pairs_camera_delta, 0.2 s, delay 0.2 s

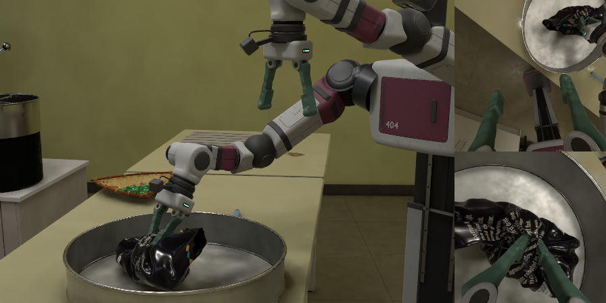R -162 204 1359, -42 89 -16, -64 -16 75, 0. L 111 -84 1153, 0 98 22, -67 -16 73, 100. Camera 567, -1 -98 -21

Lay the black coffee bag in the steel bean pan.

R: position x=+0 y=+1 z=+1 rotation rx=+0.1 ry=+0.0 rz=+0.0 grip=+47 | L: position x=+0 y=+0 z=+0
